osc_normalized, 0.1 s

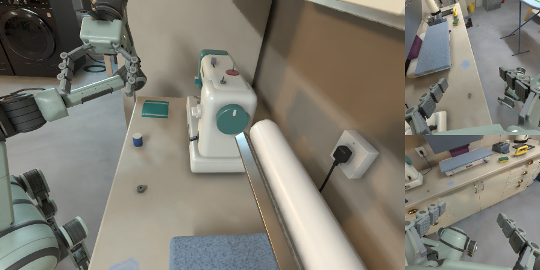R 260 -265 275, 74 38 -56, 23 -92 -32, 116. L 400 290 294, 52 -57 -64, -75 -66 -2, 116. Camera 822 91 525, -47 65 -60, 77 64 9

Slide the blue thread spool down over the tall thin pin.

[0.000, 0.000, 0.000, 0.000, 0.000, 0.000, -1.00, -0.027, 0.035, -0.046, 0.000, 0.000, 0.015, -0.93]
